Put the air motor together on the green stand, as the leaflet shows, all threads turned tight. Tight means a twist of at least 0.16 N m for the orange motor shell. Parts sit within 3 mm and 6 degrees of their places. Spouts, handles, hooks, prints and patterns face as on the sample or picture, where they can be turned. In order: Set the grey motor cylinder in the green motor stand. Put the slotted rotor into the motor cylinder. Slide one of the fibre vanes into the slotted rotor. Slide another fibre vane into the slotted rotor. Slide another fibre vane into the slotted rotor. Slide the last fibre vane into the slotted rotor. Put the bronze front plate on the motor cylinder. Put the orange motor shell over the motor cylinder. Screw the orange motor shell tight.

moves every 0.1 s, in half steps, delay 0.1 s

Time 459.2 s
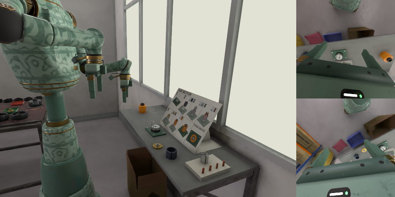C516 R447549430500600500496500600110e410486368 L466581518500600501497499600110e399533544

hold
L502498502500502500500
L508494505500508498500
L519488512500520496500
L532482521502536494500e531490539
L542474532502550494500e543482558
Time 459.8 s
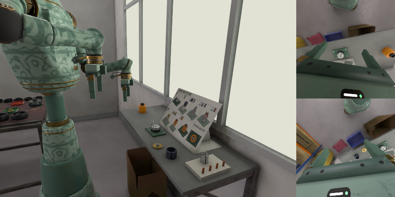C516 R447549430500600500496500600110e410486368 L469579520502600501507499600110e400532545

L551466542504560494500e551474566
L556460555506568495500e554462575
L556454571508574497500e557452587
L553448587510578499500e556440595
L548442600512580503500e550428598
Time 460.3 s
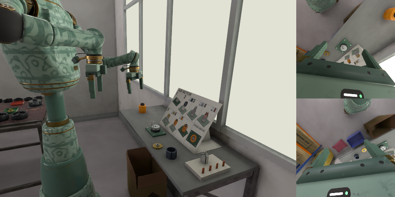C516 R447549430500600500496500600110e410486368 L483569534508600504564492577110e414524564

L541436614511578507500e542416602
L532430625511574509500e532408601
R498498500 L521426632509568511500e518404598
L509422633505560512500e505402591
L497422628499554512500e491406584
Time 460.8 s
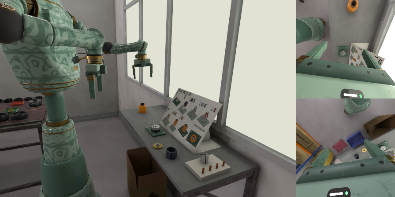C516 R447549430500600500496500600110e410486368 L492551567505599510598494518110e425501591

L490424620495546510500e480414575
L483432607493538507500e475426562
L479438591494532505500e472436552
L478448572492526503500e470448542
L481460555492518501500e475462530
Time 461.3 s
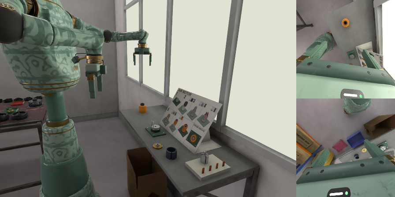C516 R447549430500600500496500600110e410486368 L489532596500600504598501480110e420479610

L487472537494512500500e484476519
L492484519e489484511
L496494506500502500500e498494504
hold
hold
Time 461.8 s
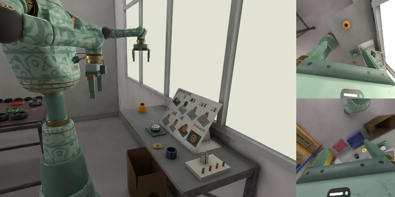C516 R447549430500600500496500600110e410486368 L487527603500600500596500473110e415473615

L500500500
B503497504
B507493510
B511488517
B515484522
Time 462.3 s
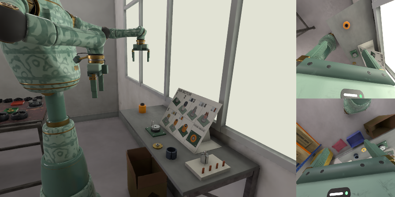C516 R449548430500600500494500600110e413486367 L486527604500600500597500475110e415473614

B520479528
B523476533
B526474537
B528473539
B528472540
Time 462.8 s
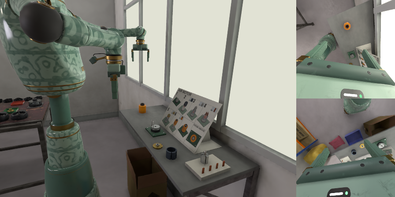C516 R469549428500600500482500598110e438486362 L485527605500600500599500486110e413473608

B528471540
B528472540
B527473538
B524475535
B521478530
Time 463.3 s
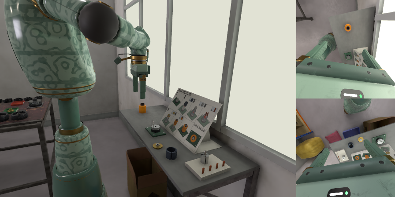C516 R494549430500600500468500595110e473486361 L483527607500600500600500501110e411473600

B518482526
B514486520
B509490514
B505495507
hold
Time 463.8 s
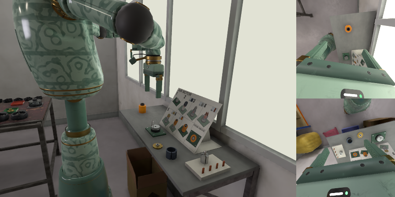C516 R507549433500600500461500592110e493486362 L482527609500600500600500509110e411473595

hold
hold
hold
hold
hold
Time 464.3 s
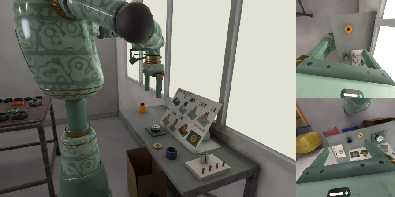C516 R506549433500600500460500592110e494486362 L482527609500600500600500509110e411473595

R500504500 L498504500
R498512500e504506500 L498512500e500516500
R498522500e504514500 L498522500e500530500
R500528500e504524500 L500530500e500538500
R500534500e504530500 L500536500e502542500
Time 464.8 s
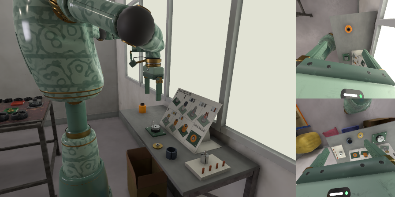C516 R506552433500600500460500592110e495488362 L482530609500600500600500509110e411476595

R500542500e504536500 L500544500e500548500
R500550500e502540500 L500550500e500550500
R500554500e502542502 L500552500e500552498
R500548500e502540500 L500546498e500548500
R500544498e502540500 L498544498e500546500
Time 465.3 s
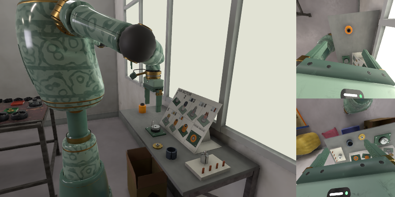C516 R506565433500600500460500592110e495498362 L482544609500600500600500509110e411489594

R498538498e502538500 L498540500e500542502
R498538500e502538500 L498540500e500542502
R500542500e502540500 L500540500e500544500
R500542500e502538500 L500540500e500544500
R500538500e504536500 L500538500e500540502
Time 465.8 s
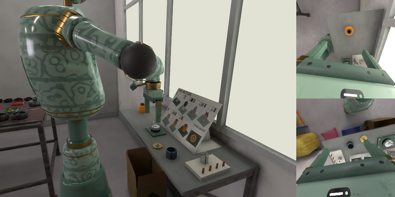C516 R506576433500600500461500592110e496508362 L482554609500600500600500509110e411501595

R500538500e504540500 L498540500e500542502
R498544500e502542500 L498544500e500546502
R498538500e502538500 L500538500e500542502
R500538500e504538500 L500540500e502542502
R500544500e504542500 L500544500e500544502
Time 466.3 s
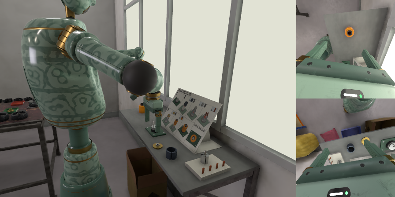C516 R507588433500600500460500592110e497519362 L482566609500600500600500509110e411513595

R498542500e504542500 L498542500e500544502
R500540500e504540500 L500540500e500544502
R500542498e504540500 L500542498e502544502
R500542498e504540500 L500542498e500544502
R500538500e504538500 L498538500e500540504
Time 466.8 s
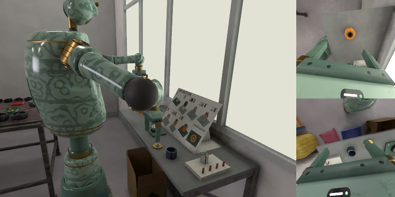C516 R506600433500600500461500592110e498530362 L482578609500600500600500509110e411525596

R498536500e504538500 L498536500e500540504
R498540500e504540500 L498538500e502542504
R500540500e504540500 L500542500e502542504
R500538500e504538500 L500540500e502540504
R500536500e504536500 L500536500e500538504
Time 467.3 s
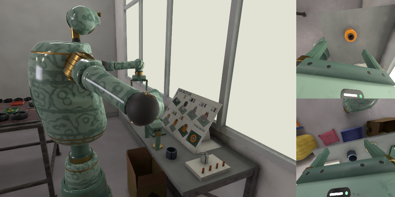C516 R506610433500600500461500592110e499541362 L482589609500600500600500509110e411536597

R500536500e506534500 L498534500e500538504
R498536500e506536500 L498534500e500538504
R498532500e506536498 L500532500e500538506
R500524500e506532498 L500524500e500534506
R500516498e504522498 L498516498e500524504
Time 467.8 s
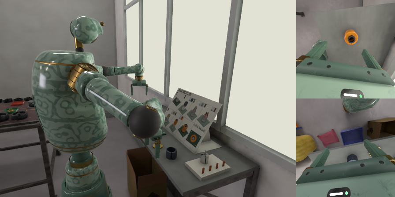C516 R506620433500600500460500592110e500550362 L482598609500600500600500509110e411546598

hold
hold
hold
hold
R500502500
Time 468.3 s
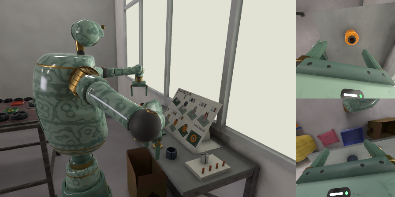C516 R506621433500600500460500592110e501553362 L482599609500600500600500509110e411549599

hold
B502500500
B507500500
B514500500
B519500500
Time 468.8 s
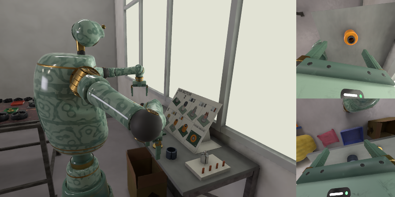C516 R508621434500600500460500592110e502553362 L483599609500600500600500509110e412549599

B522500500
B522500500
B520500500
B516500500
B510500500
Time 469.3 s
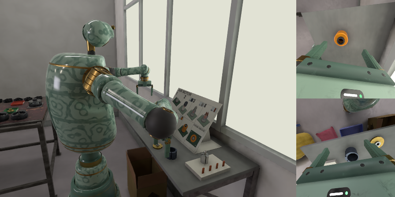C516 R519621438500600500461500592110e512553367 L494599614500600500600500509110e422549603

hold
hold
hold
hold
hold
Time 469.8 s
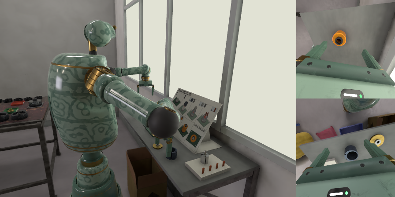C516 R520621439500600500460500592110e514553368 L495599614500600500600500509110e424549604

R511500509500498500466
R525500518
R542502532498496500500
R553502538500494500500
R547502534500494500500
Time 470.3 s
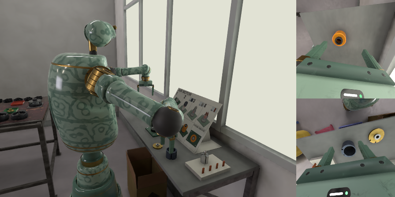C516 R527622444499600499458500591076e517554372 L495599615500600500600500509110e424549604

R532500523500496498500
R513500511
R504500502
R500500500
hold
R498502500
